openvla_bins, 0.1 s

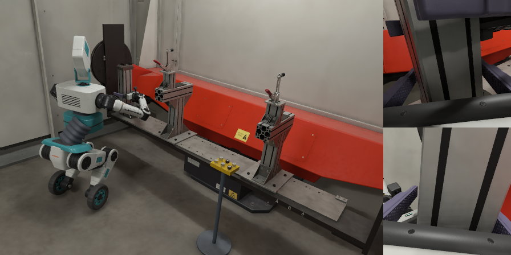R -656 -329 2640, -84 -27 46, 53 -32 78, 128. L -587 -237 2674, 93 -11 34, 35 42 -84, 128. Base. Camera 1043, 7 -91 -41

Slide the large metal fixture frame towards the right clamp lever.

128 128 128 128 128 128 255 128 128 128 128 128 128 255 128 128 128
